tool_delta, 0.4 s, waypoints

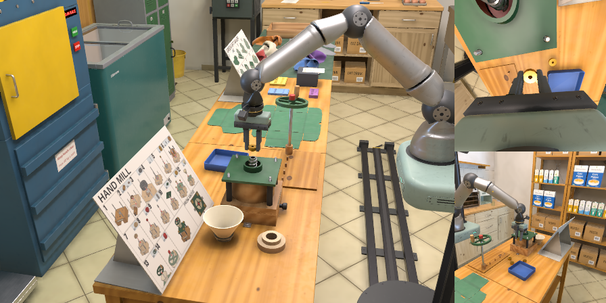R 68 694 1378, 0 100 0, -95 0 31, 27. Base. Camera 851, -1 46 89, 100 2 0

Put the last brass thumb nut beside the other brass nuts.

R461522582499500538473
